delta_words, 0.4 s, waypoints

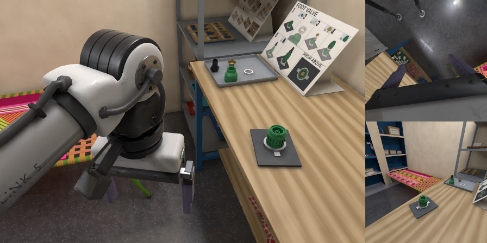R -65 344 247, 0 100 0, -98 0 18, 110. Base. Camera 621, -2 62 79, 100 4 0

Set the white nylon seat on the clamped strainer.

R right 0 B517519490
